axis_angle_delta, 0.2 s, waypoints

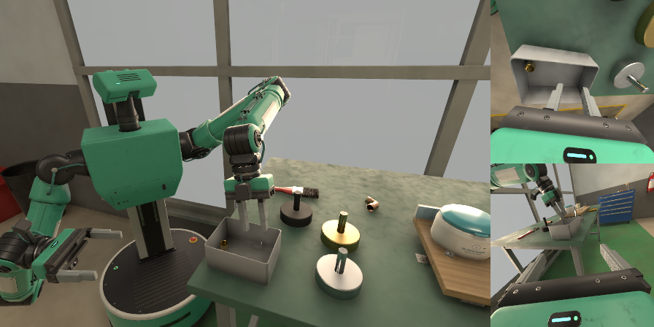R 521 -130 63, 46 88 -7, 89 -46 -2, 110. L 650 200 100, 33 -3 -94, 73 64 23, 38. Camera 1053 -38 483, -80 43 -42, 48 88 -2

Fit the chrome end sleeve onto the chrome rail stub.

right position: 0.0 0.0 -0.1
left position: -0.5 0.4 -1.7; rotation: 0.09 1.00 0.00 5.9
